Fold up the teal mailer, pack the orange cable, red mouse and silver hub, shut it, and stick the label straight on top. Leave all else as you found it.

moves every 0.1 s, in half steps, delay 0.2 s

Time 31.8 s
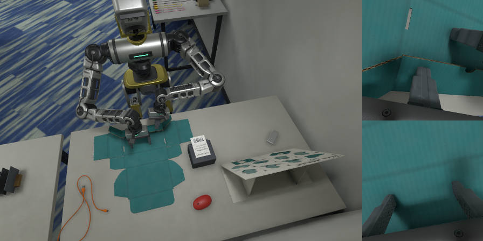C558 R445744362505598480403500477088e376709394 L466739386481593469406473479000e545685423

hold
hold
hold
L504494507
L499462524505498497500
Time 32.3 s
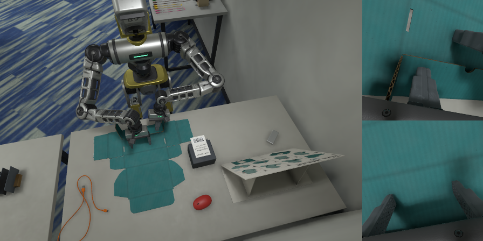C558 R445744362505598480403500477088e376709393 L466741385481593469406474479000e545686423

L485448543507498496500
L470448553506500494500
L464456552506502491500
L472460545508502490511e459472467
L505460518510500493500
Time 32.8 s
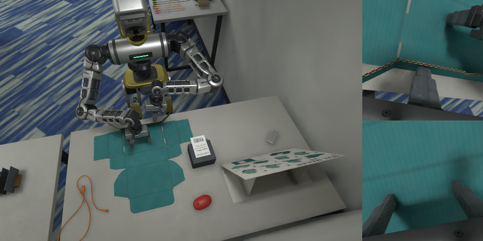C558 R445744362505598481403500477088e376709393 L462730394485595472405479477000e542682419

L540460488513502499527
L562476455516502499500
L564494433515502497528
L560508420511502495500
L558518417511502495510
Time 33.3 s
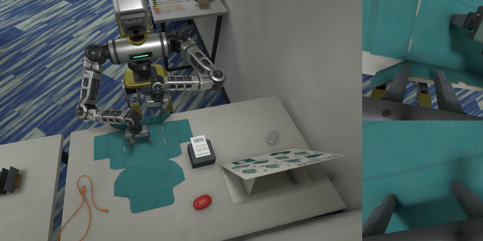C558 R445744362505598481403500477088e376709393 L469721393489598483404485476053e543675419

L554530417511500495500
L548542419509500496507
L539552420507502496500
L535560422507502496507
L530564428507500496500e464512478
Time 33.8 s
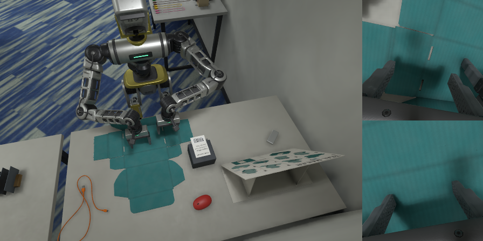C558 R445744362505598481403500477088e376709393 L484728372492599494403491476083e545676420

L523564440505500497500
L512558459502500496500
L501550480
L497530492
hold
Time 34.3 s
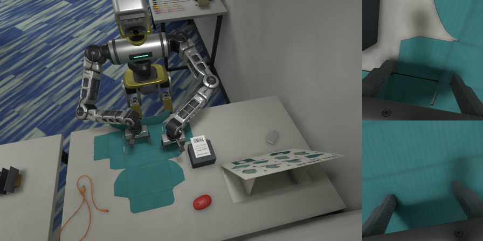C558 R445744362505598481403500477088e376709393 L490743357495600499403495476090e536681415

hold
R495532503 L494506494500502500500
R498534504 L488504489
L485504484499504503500
L486500485499504503500
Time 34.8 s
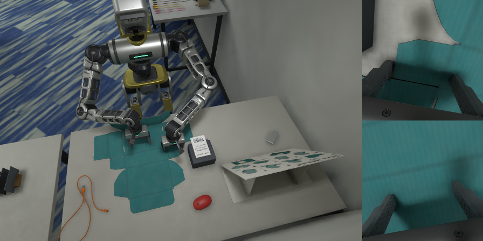C558 R445744362505598481403500477088e376709393 L490745356496600499403496477090e534682414

R499534503 L483484485
L480464487
L469446489
L465444490
L491470497
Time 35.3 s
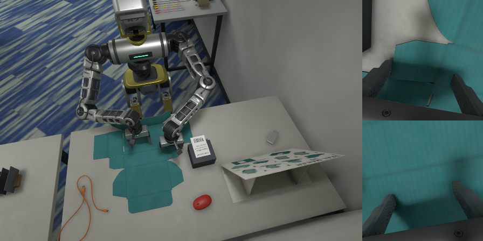C558 R445744362504598481403500477089e377709393 L488740354497600500403497477092e532681412

L525510503
L533550503
L514568500e505526508
L502552499
hold
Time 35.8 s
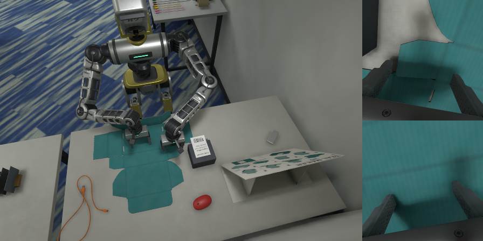C558 R445744362504598481403500477089e377709393 L490740355495600499402495478090e534680413

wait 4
L501504497
hold
hold
L501504497
hold
hold
L492502491500504500500
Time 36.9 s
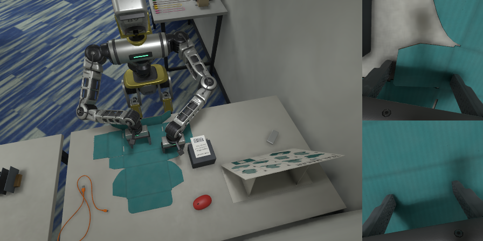C558 R445744362504598481403500477089e377709393 L490745355495600499402495478090e534682414

L484498486500506500500
L484482486498504508500
L483464489496502519500
L477454491495502529500
L473456491496500531500
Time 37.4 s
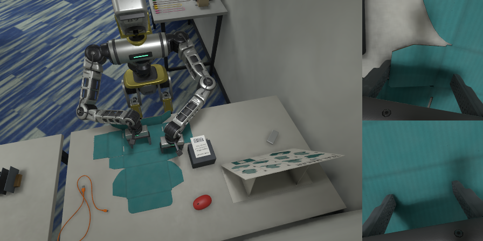C558 R445744362504598481403500477089e377709393 L488742353492600498402492481091e532682413

L467466490504502521500
L466478491512504507469
L477490494516504495500
L495500496515502486460
L505504497514502481470
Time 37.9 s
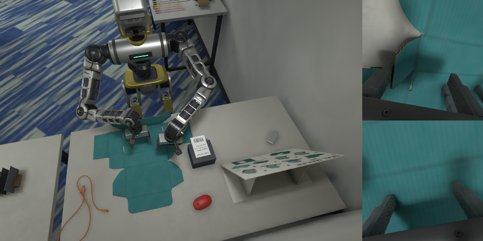C558 R445744362504598481403500477089e377709393 L480732352476597501404477481067e532680413

L505504497514502481460
L507504496513500480470
L505504497512500482500
L498502497509502492500
hold
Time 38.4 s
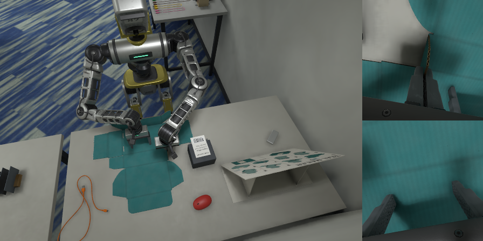C558 R445744362504598481403500477089e377709393 L482732352494599514402497481002e521676407

hold
L498498511493500500506
L494494528483500496500e559494517
L491494541481500496500
L489498545482500498500
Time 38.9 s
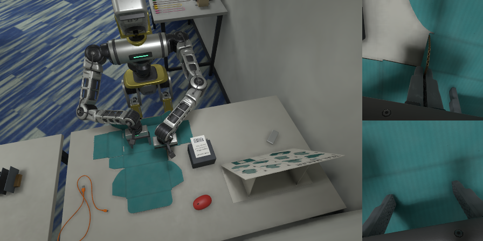C558 R445744362504598482403500477089e377709393 L481732353498600510402500481002e520676407

L487506546483502499500
R497534499 L488514548484502498506
L488524548484502498500
L489530545483502496500
L489538543483502496500
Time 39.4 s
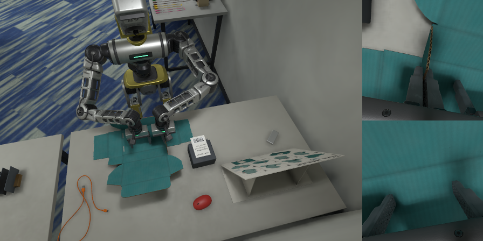C558 R445744362505598482403500476089e377709393 L480731363503599487402500480003e535675413

L491544537483504496500
L492548529486504497500
L494550520489502498500e504516507
L497548509e500516504
L500548500502504499500
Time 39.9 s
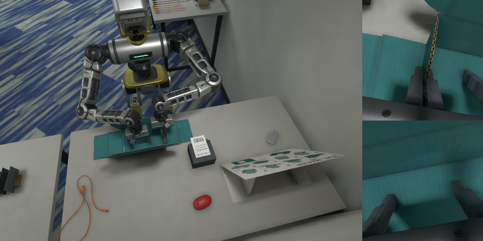C558 R445744362505598482403500476089e377709393 L478737372507594468402500480003e540679417

L501548494503504501500
L503546491503502501500
L502534489
hold
hold
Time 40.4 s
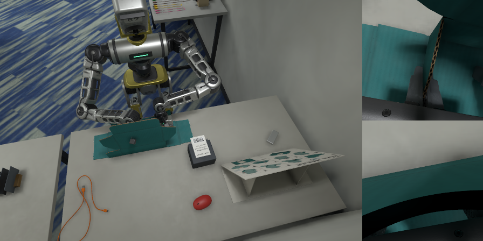C558 R446744362505598481403500477089e377709393 L478744374507593465402500481003e540682418

R472506501507502493493 L503528493
R447482499512504485472 L505526497
R426476488515504479500 L506524501
R418478479515500476479 L505524504
R410492475515498476500
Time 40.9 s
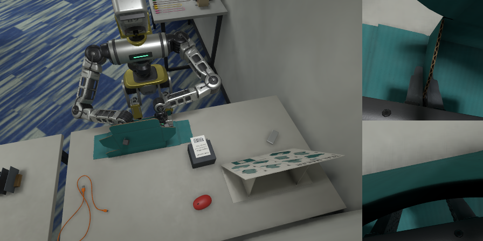C558 R438742362511598486403508479061e370709395 L477744373507594465402500481003e540682418

R408498472515498476480 L505524504
R406500473517498475500
R408500472517498475480
R413500466516496477500
R426502460518496476500
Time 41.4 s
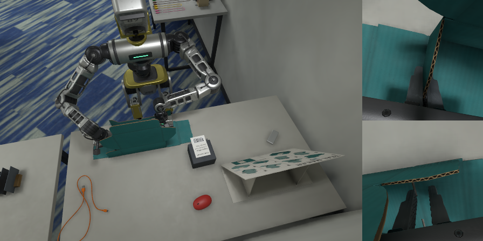C558 R413740355534594501408533480005e348703405 L477744373507594465402500481003e541682418

R454506444519494478500
R487508432519492478500
R525508450515492486500
R546508480507496493500
R540508517493504500500
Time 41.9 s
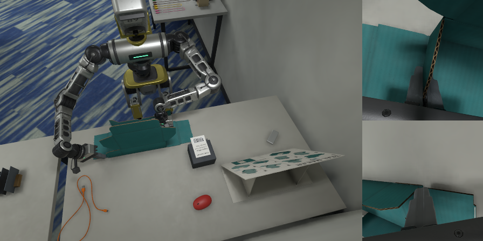C558 R401740342553583518419556484000e349701402 L478744373507593465402500481003e541682418

R520506549482512505500
R513504561476514511500
R519502559474514515500
R531502551473512517500
R539502546473510520500
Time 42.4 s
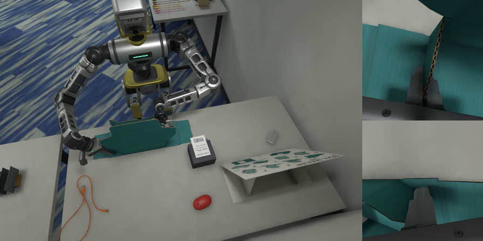C558 R408741350550586504415550483000e345703408 L478744373507593465402500481003e541682418

R551502538473508520500
R559502529475508521500
R570502512477506520500
R576500492477506520500
R573500469480504517500
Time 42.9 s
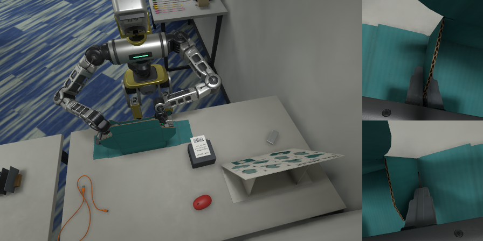C558 R419741361535591479407531481000e342705413 L478744373507593465402500481003e541682418

R562500453485502514500
R537500464494500509500
hold
hold
R500502496
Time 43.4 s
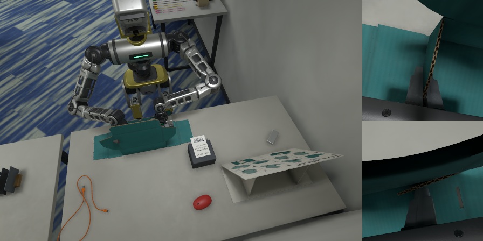C558 R435741354521591465403514480000e361711402 L478744373507593465402500481003e541682418

R497502502
R475502524504500495500e463492517
R449504547512498492500
R430502546516498492500
R421502532517498494500
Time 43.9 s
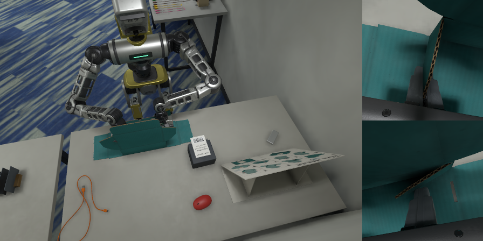C558 R433741357522591466403516480000e358711404 L478744373507593465402500481003e541682418

R410500527520496506500
R402498533524494518500
R404498543525494517500
R407500555525496513500
R410502563524498508500
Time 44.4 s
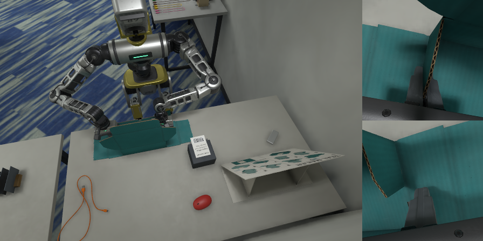C558 R408740368519597485403516480000e339701413 L478744373507593465402500481003e541682418

R419502569525496505500
R439500582522496505500
R464500595519498504500
R492500591517498504500
R516502580514498503500
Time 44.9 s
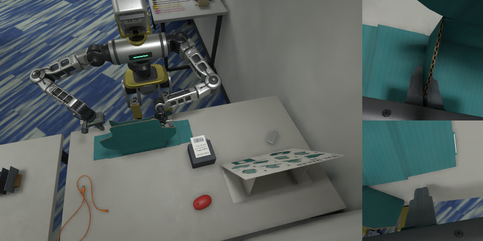C558 R387740388514599506403514480000e323680426 L478744373507593465402500481003e541682418

R537502564511498502500
R553502552508500502500
R565500530506500501500
R568500506
R558500479
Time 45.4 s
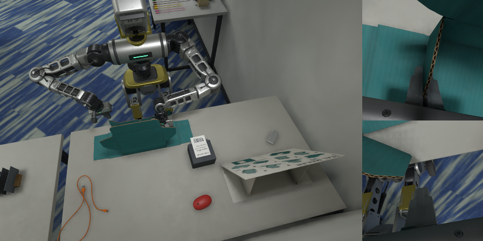C558 R395740407511598516403514480000e322678427 L478744373507593465402500481003e541682418

R539502458499500498500
R507506448491502489500
R478508440482504483500
R466504429474506486500
R474500419473506491500
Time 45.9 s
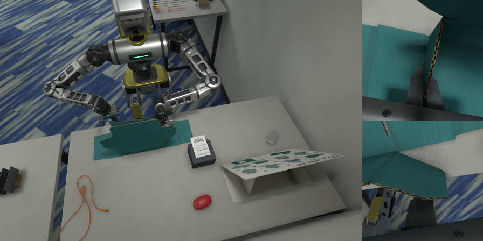C558 R404741399516598512404518481000e332696421 L478744373507593465402500481003e541682418

R496500417482502495500
R517500420492502498500
R540502433503500501500
R557502449511498502500
R569502467519496504500
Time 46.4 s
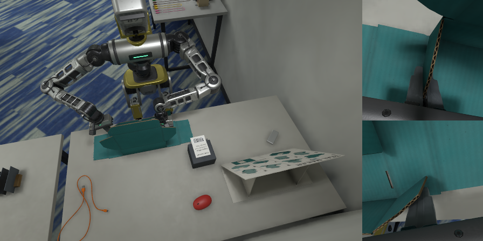C558 R403741378522597496404521481000e329693422 L478744373507593465402500481003e541682418

R576500484525494505500
R578500509525494505500e578520440
R573500531523494506500e558500450
R556500554519496507500e537488464
R539500563514498510500e520484475
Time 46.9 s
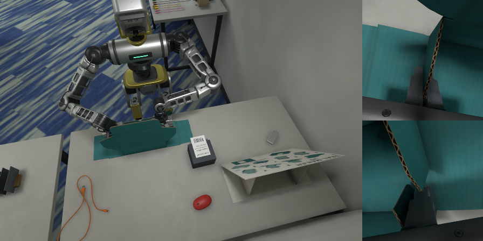C558 R422741375518597517404521480000e351706404 L478744373507593465402500481003e541682418

R520502542e507490486
R507502515504500502500
hold
hold
R487502465493500497500
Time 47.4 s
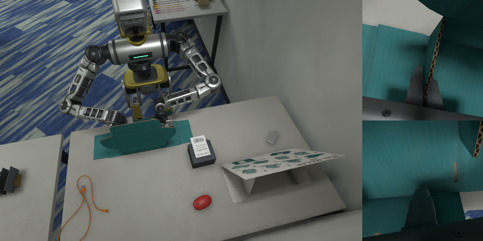C558 R429741385512596525403517481000e357703398 L478744373507593465402500481003e541682418

R471502433488502496500
R452500429485504495500
R435500444482504498500
R419500460479502501500
R409498466482502505500
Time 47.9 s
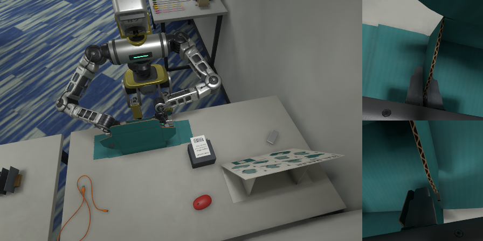C558 R421741373515598516404518481000e353701399 L478744373507593465402500481003e541682418

R404500467485502507500
R402500463489502509500
R403502460493500512500
R406504458497500514500
R410506461499500513500
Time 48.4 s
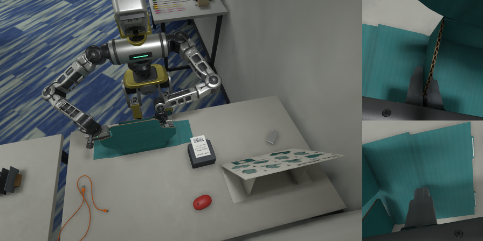C558 R396740364510600501402510480000e337692408 L478744373507593465402500481003e541682418

R419510464499500510500
R451522477500500507500
R481530489
R498524497
hold
